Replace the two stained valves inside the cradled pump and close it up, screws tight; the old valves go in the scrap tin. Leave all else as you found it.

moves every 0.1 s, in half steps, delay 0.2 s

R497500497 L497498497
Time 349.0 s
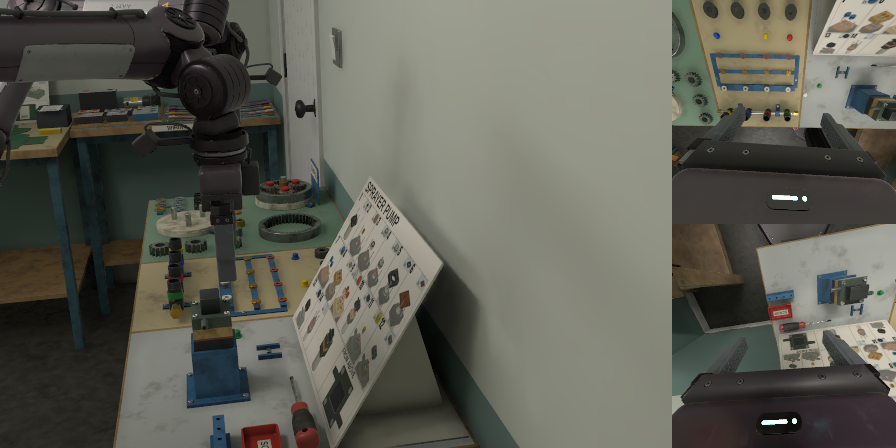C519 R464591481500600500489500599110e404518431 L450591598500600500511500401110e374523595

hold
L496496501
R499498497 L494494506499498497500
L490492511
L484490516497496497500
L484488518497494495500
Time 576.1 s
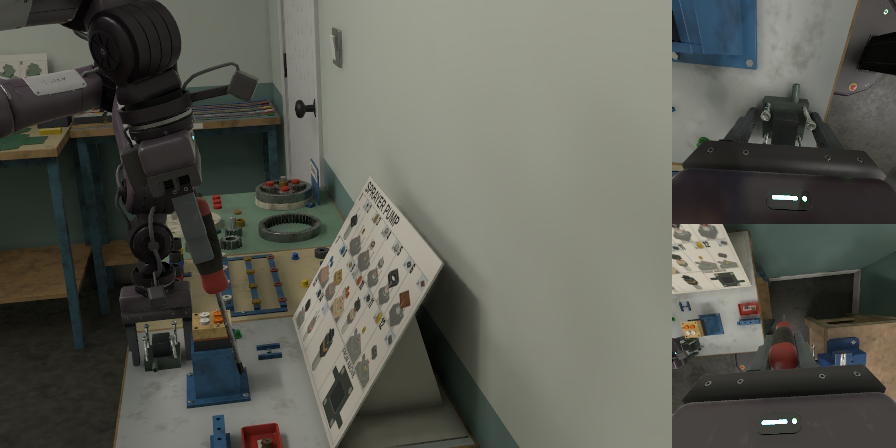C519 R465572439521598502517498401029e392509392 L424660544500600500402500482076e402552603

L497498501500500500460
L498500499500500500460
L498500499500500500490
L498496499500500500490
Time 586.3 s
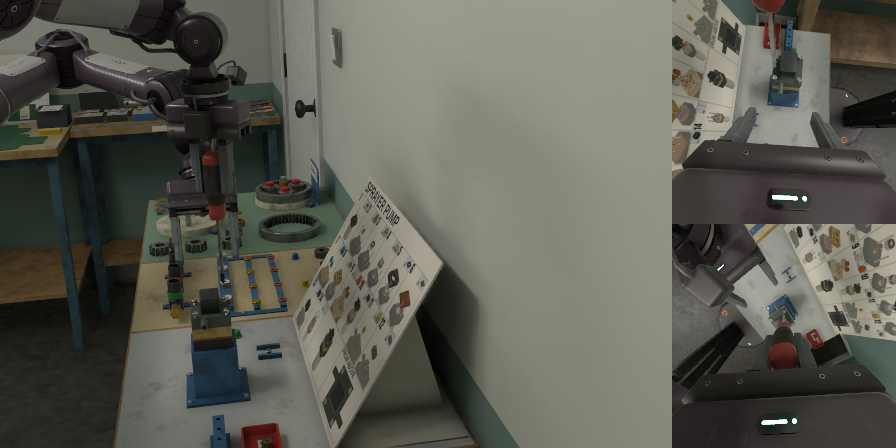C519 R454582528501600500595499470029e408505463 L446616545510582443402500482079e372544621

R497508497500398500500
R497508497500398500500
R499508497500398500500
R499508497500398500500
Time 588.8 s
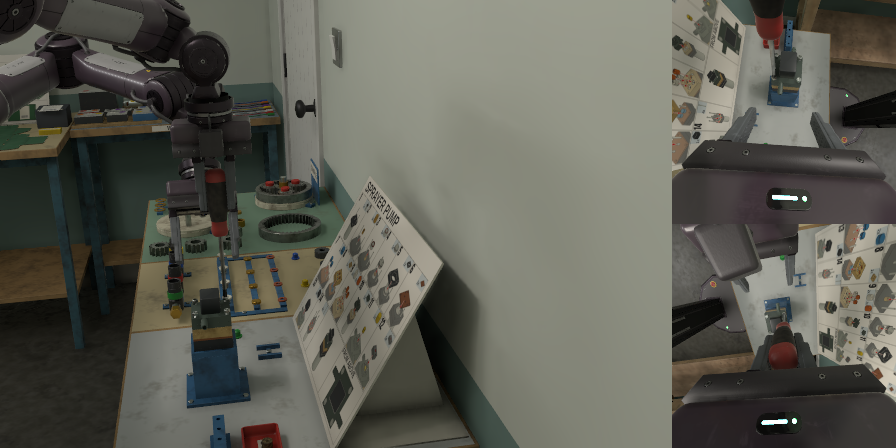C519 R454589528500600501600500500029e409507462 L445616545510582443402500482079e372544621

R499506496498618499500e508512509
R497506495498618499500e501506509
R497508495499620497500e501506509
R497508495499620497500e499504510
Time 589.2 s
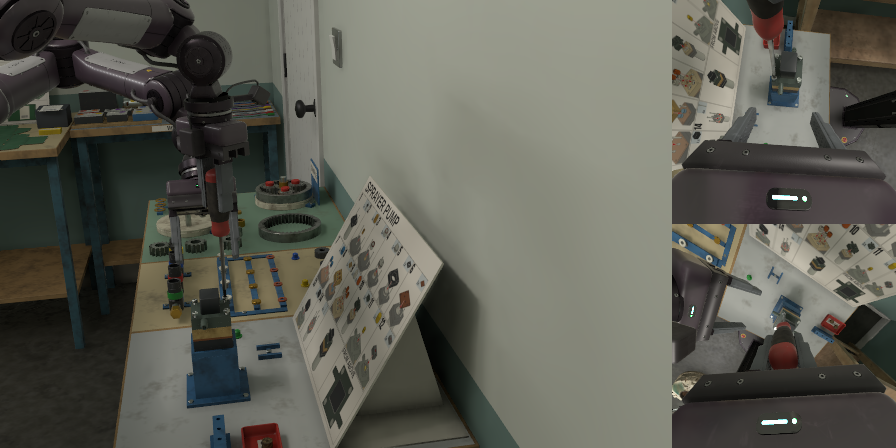C519 R454589528500600500563500422029e413510463 L446616545510582443402500482079e372544621

R497508495498620499500e499506510
R497508495498618499500e501506511
R497508495498620499500e503508509
R497508495498620499500e501506509
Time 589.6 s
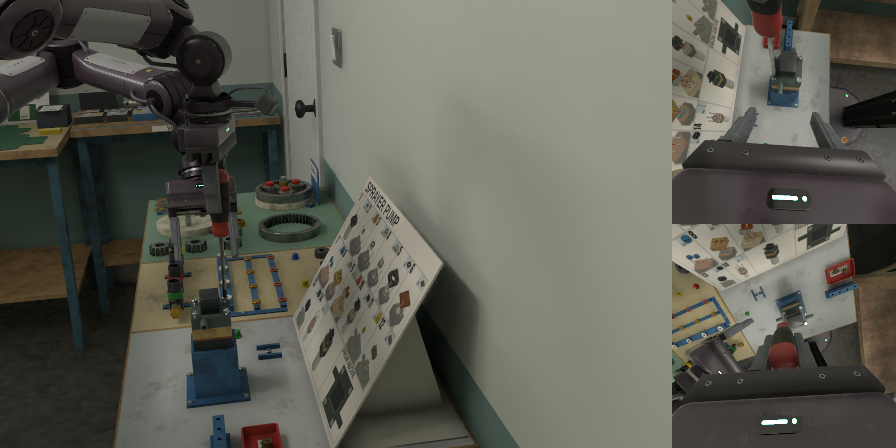C519 R454589528500600499479499402029e413510463 L445616545510582443402500482079e372544621

R497508495498620499500e501506509
R497508497498618499500e501508509
R497506497498618499500e501508509
R497506497500620500500e504508506
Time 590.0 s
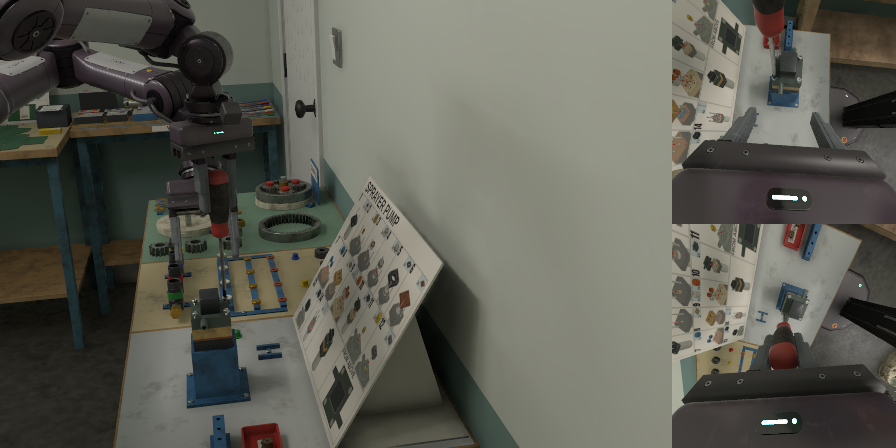C519 R454589528500600499410499456029e413510463 L445616545510582443402500482079e372544621

R497506495500612500500e503504503
R497498497500570500500
R497492497500516500500
R497490497500456500500
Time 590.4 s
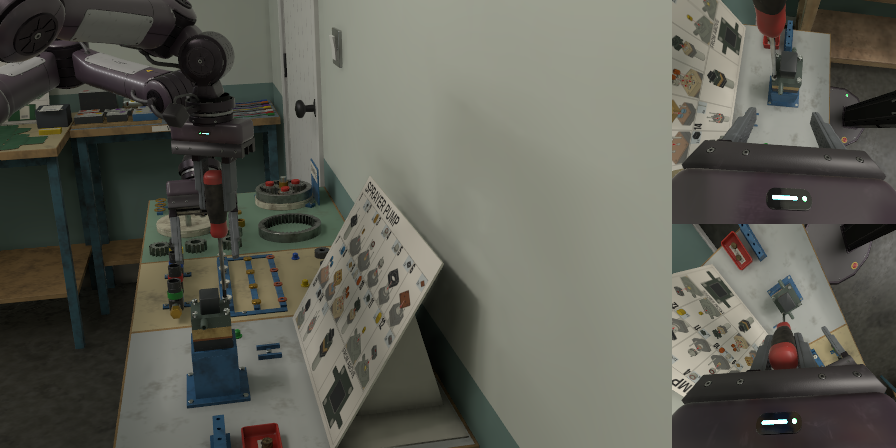C519 R454589528499600499408499540029e413511463 L446616545510582443402500482079e372544621

R497492497500410500500 L497498497
R495496496500390500500
R497498497500386500500
R497498497500384500500
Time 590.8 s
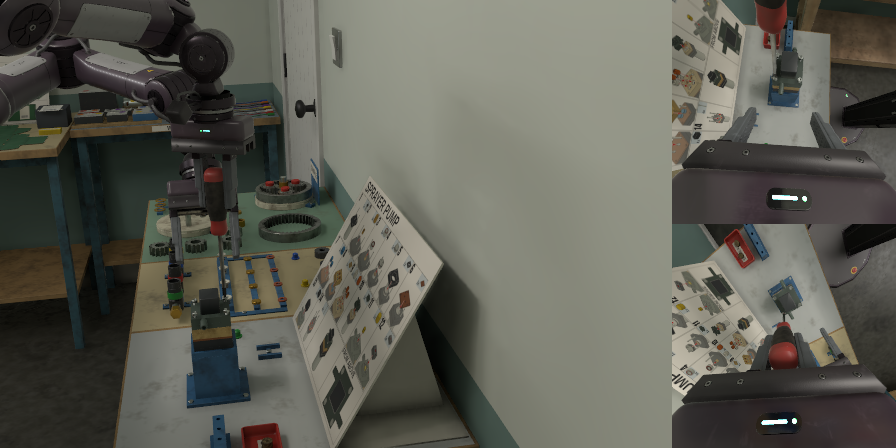C519 R454588528499600499404499526029e411508464 L446616545510582443402500482079e372544621

R499498497500386500500
R499500497500386500500
R497500497502386501500e490494505
R497498495502386501500e499500504
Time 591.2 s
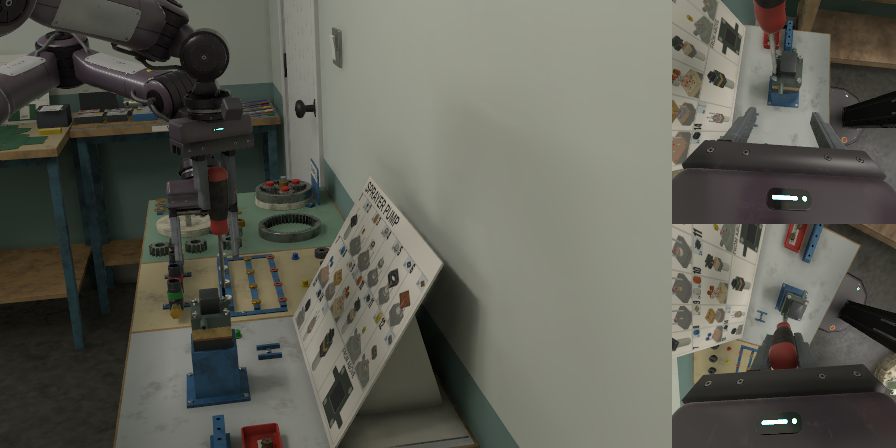C519 R454588528500600498418499443029e406504465 L446616545510582443402500482079e372544621

R499498496500386500500e501502504
R499498497500386500500e500502506
R496498499500384500500e498500506
R497498497500386500500
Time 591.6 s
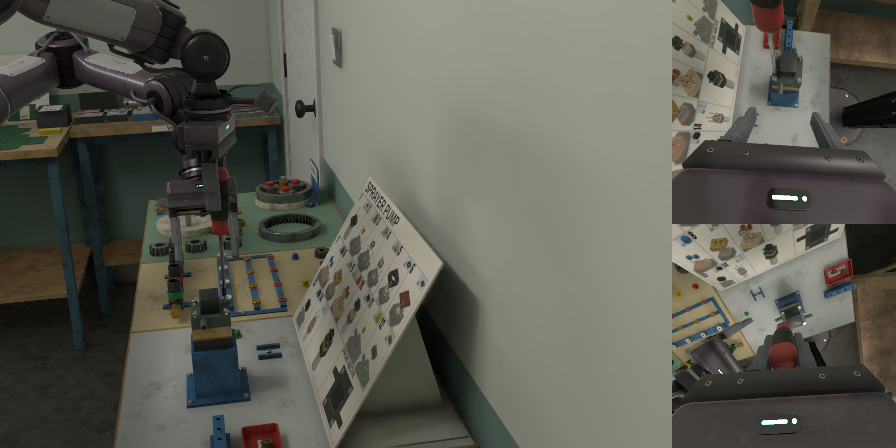C519 R454588528500600499490499401029e404502465 L445616545510582443402500482079e372544621

R499498497500386500500e494498506
R497498497499384502500e501504504
R499498497501386503500e503504503
R499498497501386503500e503504503
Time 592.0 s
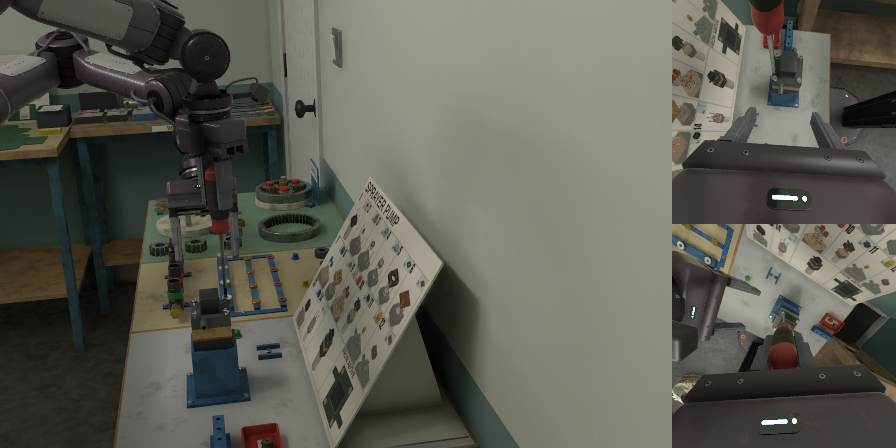C519 R454588528501600499577498437029e402501465 L445616545510582443402500482079e372544621

R497498497500386500500e503504503
R497498497500386500500e503504505
R497498497500386500500e503504505
R497498497500384500500e503504505
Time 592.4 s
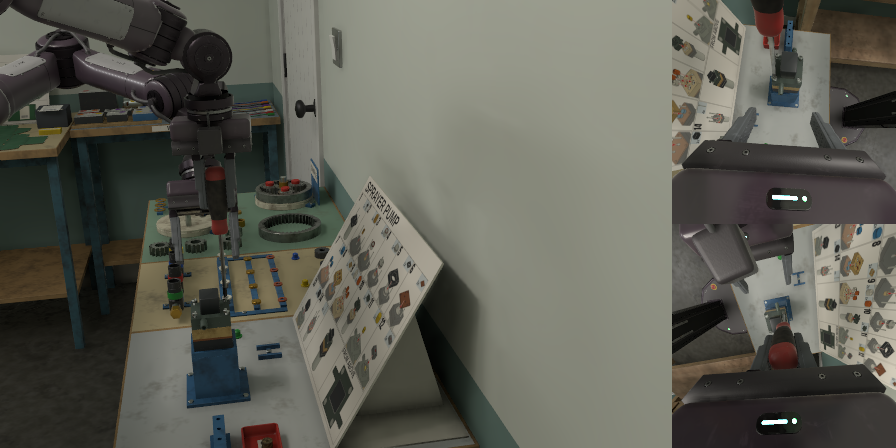C519 R454588528500600500598500518029e402501464 L446616545510582443402500482079e372544621

R497500497500392500500
R499506497499434502500
R496512499499484502500
R499510497500544500500
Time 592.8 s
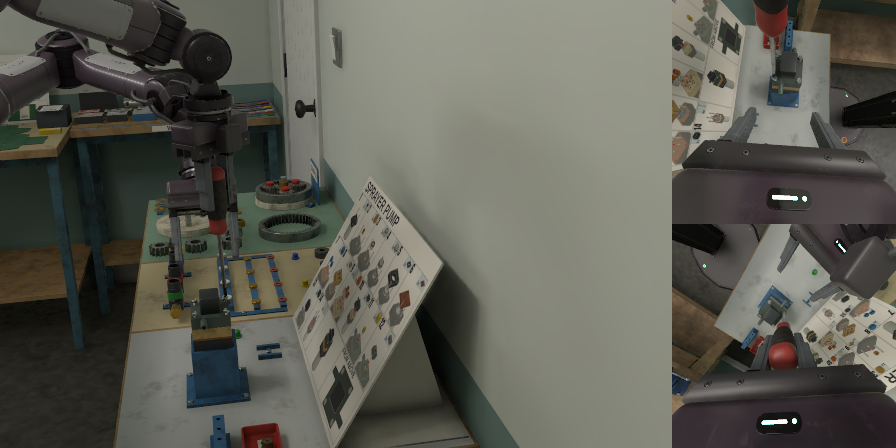C519 R454588528500600500559500581029e401500464 L446616545510582443402500482079e372544621

R497506497501592498500
R499508496501614498500
R499508496500618500500
R499506496500618500500
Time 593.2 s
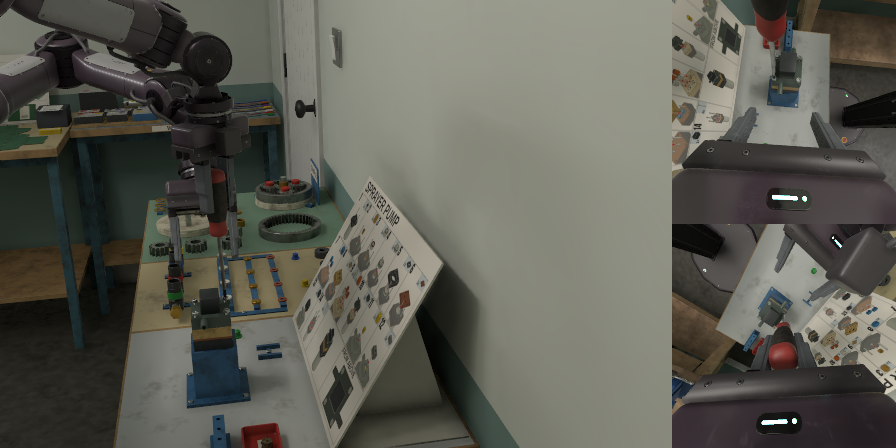C519 R454589528500600500570500571029e403502464 L445616545510582443402500482079e372544621

R499506497498616499500
R499506497498616499500
R497508495499618497500
R497506495499618497500
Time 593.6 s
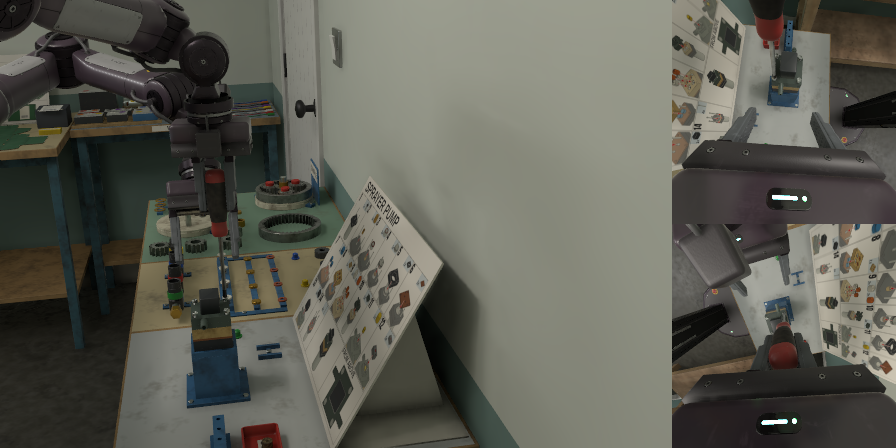C519 R454589528500600500600500492029e409506463 L445616545510582443402500482079e373544621

R497506495498618499500e514520509
R497506495498618499500e504508508
R497506495499618497500e502504507
R497508495498618499500e499506508
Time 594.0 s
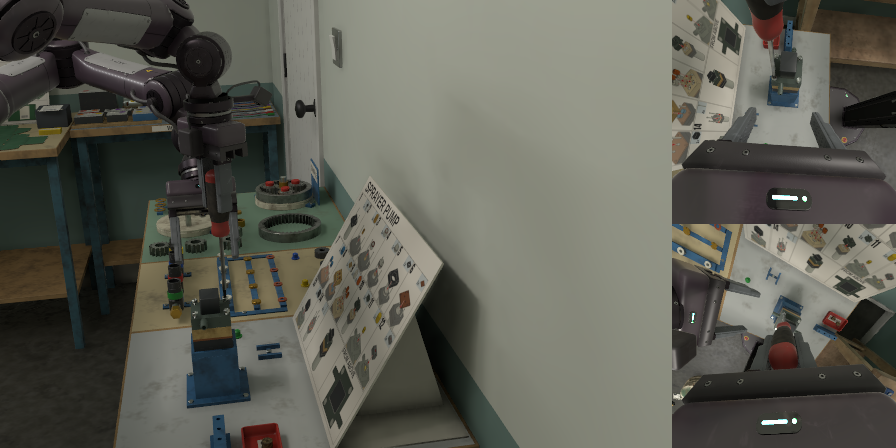C519 R454589528500600499558499418029e413510463 L445616545510582443402500482079e372544621

R497508495498618499500e501508509
R497506495498618499500e499506508
R497506495498616499500e499506508
R497508495498616499500e501506509
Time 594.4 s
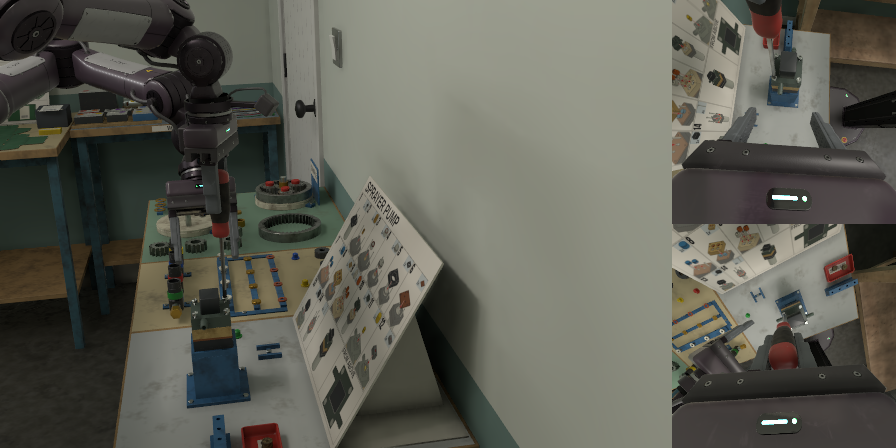C519 R454589528500600499474499403029e413510463 L445616545510582443402500482079e373544621

R497508495498618499500e501506509
R496506494498618499500e502506507
R497506497498618499500e503508505
R497506497500618500500e504508506
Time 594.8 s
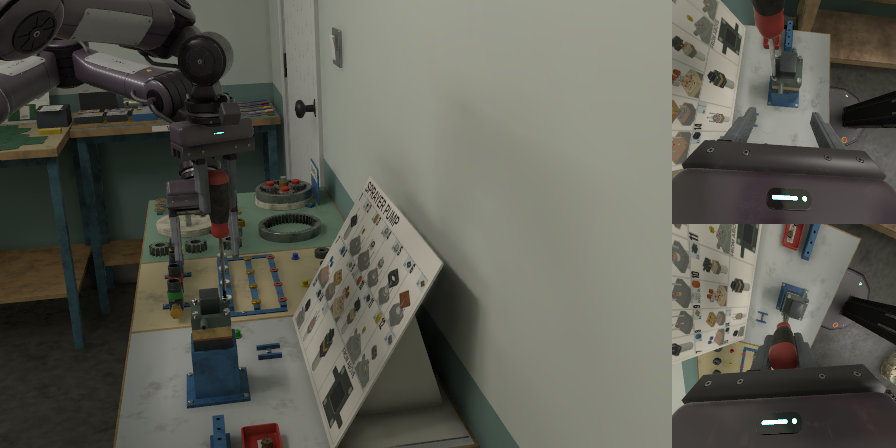C519 R454589528500600499415499448029e413510463 L445616545510582443402500482079e372544621

R497506497500610500500e505510504
R497506497500568500500
R497506497500526500500
hold
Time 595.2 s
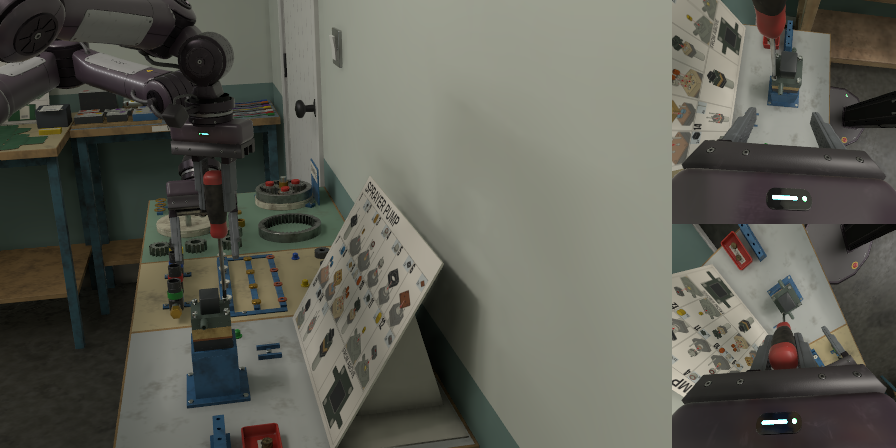C519 R454589528499600499408500540029e413511463 L445616545510582443402500482079e372544621

hold
R497498497
R497492497500492500500e489490509
R497490497500452500500e480480510
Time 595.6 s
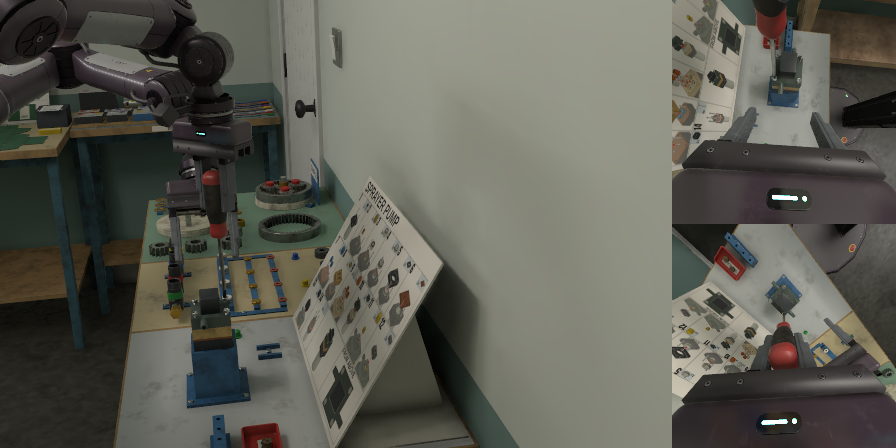C519 R454589528499600499413500550029e414511463 L445616545510582443402500482079e372544621

R497492497500410500500e475478511
R496496494500390500500e475480511
R497498495500386500500
R499498496500386500500
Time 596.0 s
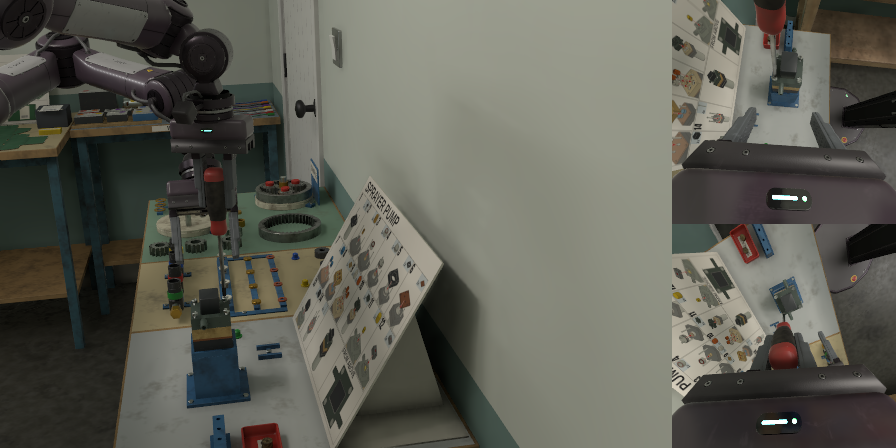C519 R454588528499600499401499516029e410507464 L446616545510582443402500482079e372544621

R499498497500386500500
R497498497500386500500e489494507
R497498497502386501500e499502504
R499500497501384503500e501504504
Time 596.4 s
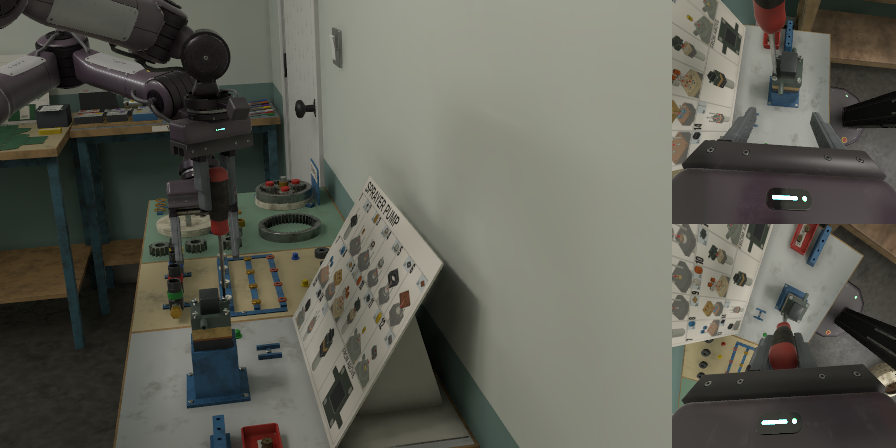C519 R454588528500600498431499427029e405503465 L446616545510582443402500482079e372544621

R499498497500384500500e500502506
R499498497500386500500
R497498497500386500500e496498505
R497498497500386500500e501502503
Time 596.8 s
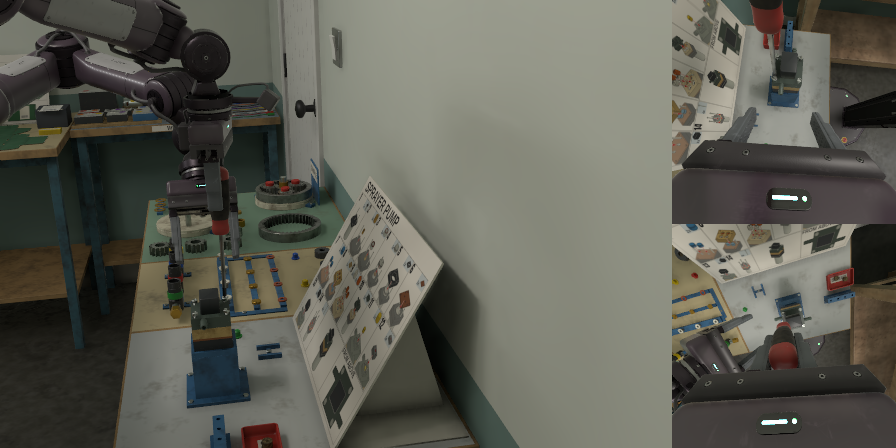C519 R454588528500600499501499400029e404503465 L446616545510582443402500482079e372544621

R499498497502386501500
R499498497501384503500e496500505
R497498497499384502500e503506505
R496498499500386500500e503504505
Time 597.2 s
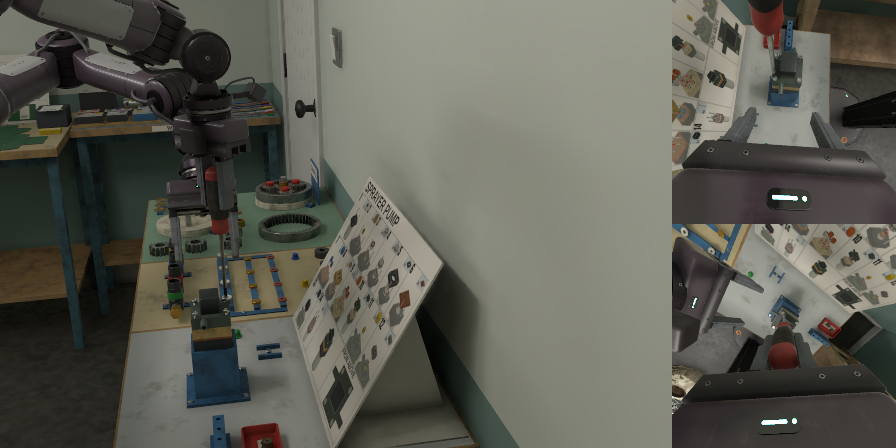C519 R454588528501600500577499436029e402501464 L445616545510582443402500482079e372544621

R496498499500386500500e503504503
R497498497500386500500e503504505
R499498497502384501500e503504505
R499498496499384502500e503504505
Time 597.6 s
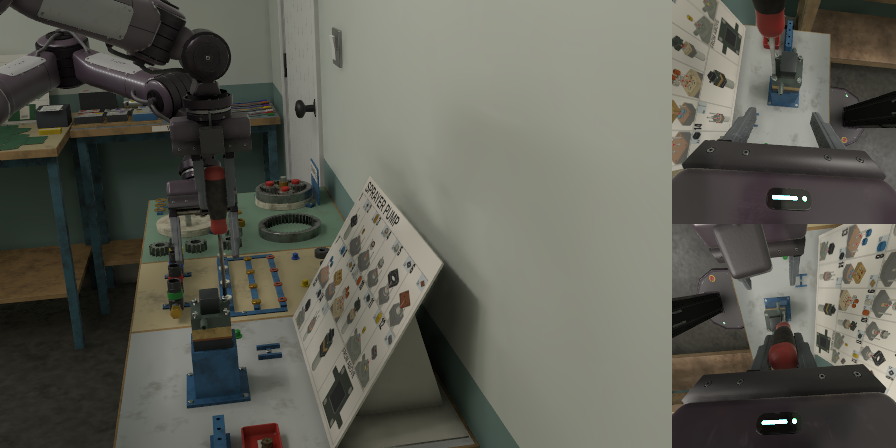C519 R454588528501600500596500529029e402501464 L446616545510582443402500482079e372544621

R497500495499394502500
R496508499500434500500e502506507
R497512497501484498500
R499508497500544500500
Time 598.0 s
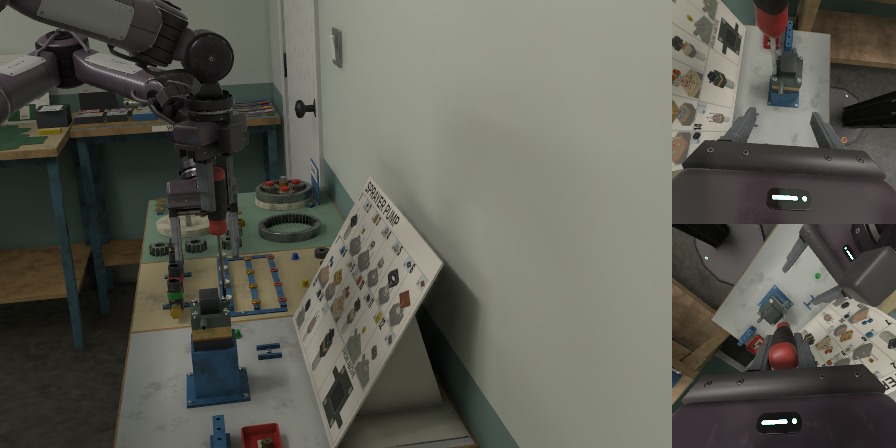C519 R454588528499600500546500589029e401501465 L446616545510582443402500482079e372544621

R499506496500592500500
R499506497500614500500
R499506497500618500500
R499506496499618497500
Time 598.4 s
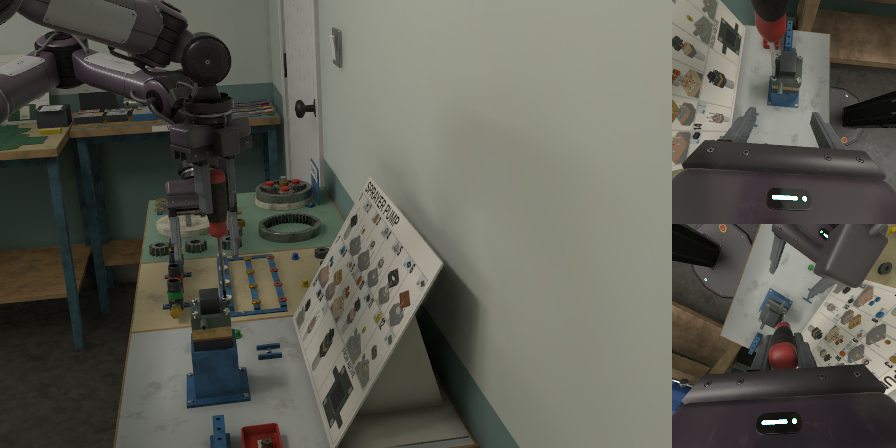C519 R454589528500600500570500571029e404503464 L445616545510582443402500482079e372544621

R497506495499618497500
R497506495501618498500
R499506496500618500500
R499506496500618500500e517520507
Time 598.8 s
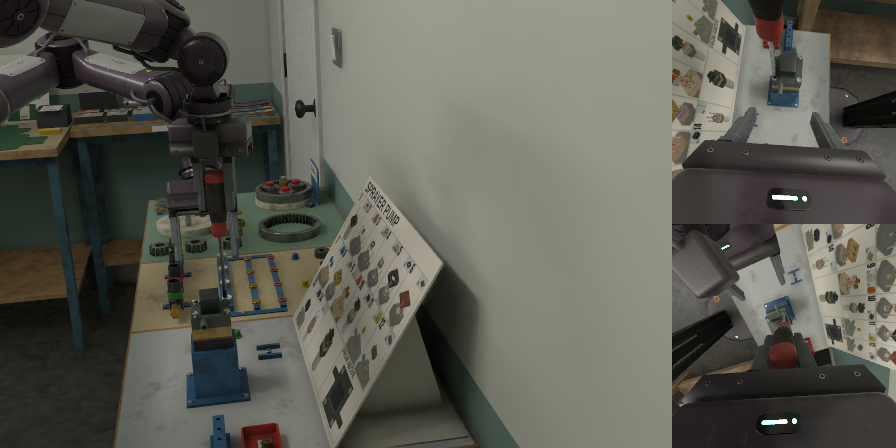C519 R454589528501600500598499481029e410507463 L445616545510582443402500482079e372544621

R497506495498618499500e506510508
R497506495498618499500e503508509
R497506495498618499500e501508511
R497506495498618499500e501506511
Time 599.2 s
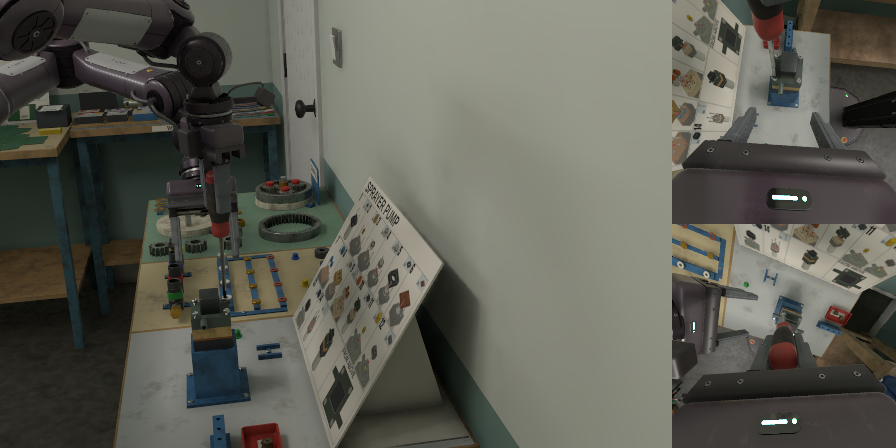C519 R454589528500600500548500413029e413510462 L446616545510582443402500482079e372544621

R497506495498616499500e501506511
R497506495498616499500e501506511
R497506495498618499500e499504510
R497506495498618499500e499504510
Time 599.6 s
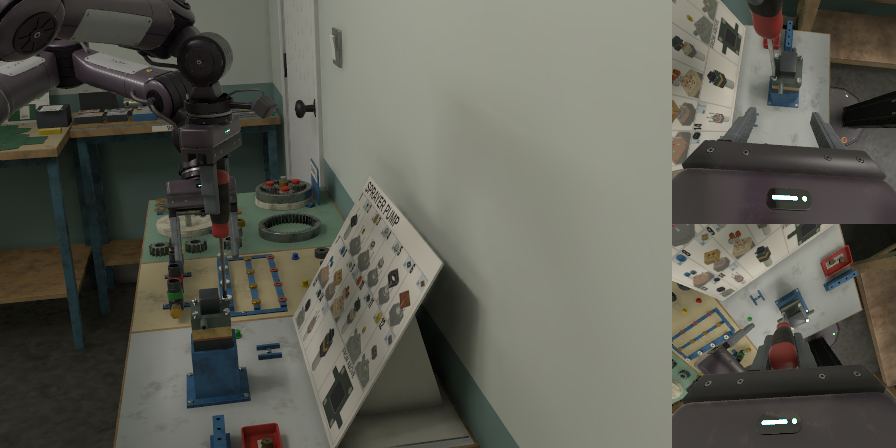C519 R454589528500600499465499406029e413511463 L445616545510582443402500482079e372544621

R497506497498618499500e501506509
R497506497498618499500e501506509
R497506495498618499500e502508507
R497506495500618500500e505508504
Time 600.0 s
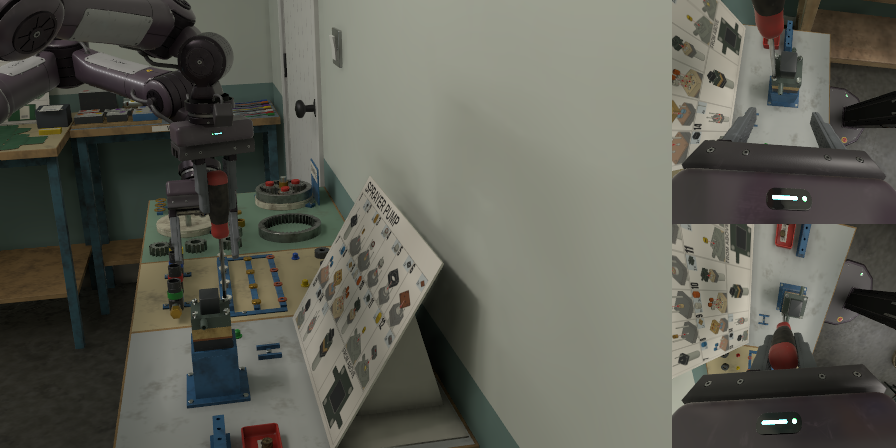C519 R454589528500600499405499467029e413510463 L445616545510582443402500482079e372544621

R497506495500610500500e503506505
R497498497500568500500
R497492497498518499500
R497490497500458500500
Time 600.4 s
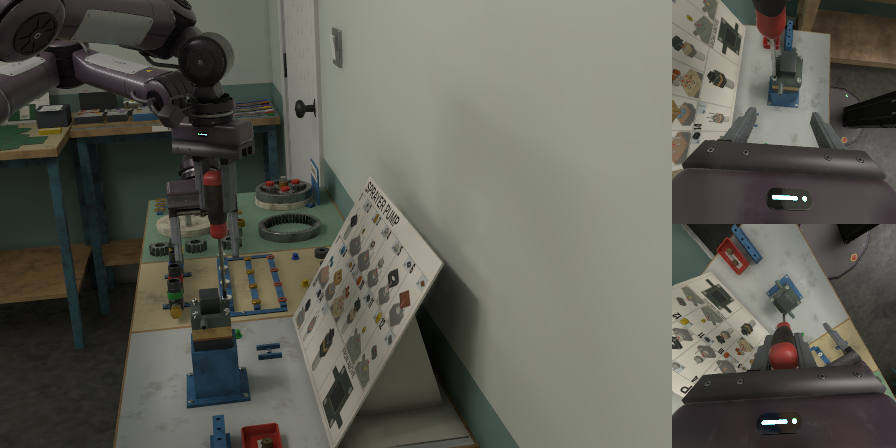C519 R454589528499600500408499540029e413511463 L445616545510582443402500482079e372544621

R497492497500410500500
R495496496500390500500
R497498497500386500500
R499498497500386500500
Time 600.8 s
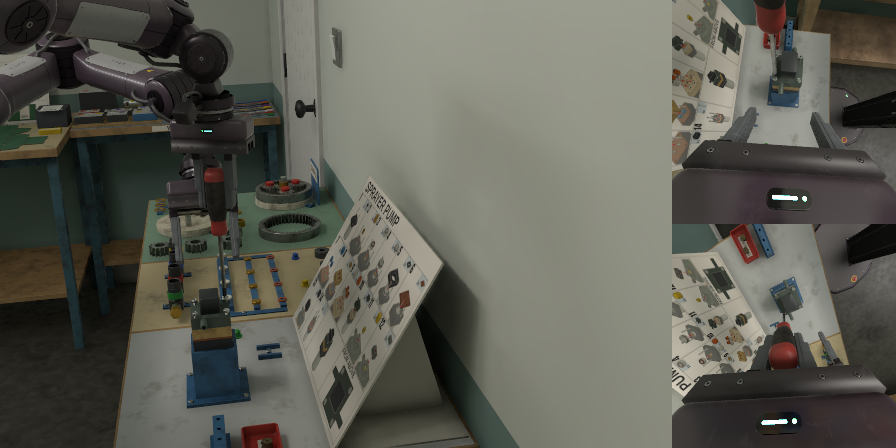C519 R454588528499600499400499506029e411509464 L446616545510582443402500482079e372544621

R499498497500386500500
R497500497500386500500
R497500495500386500500e492494506
R497498495502386501500e501500504
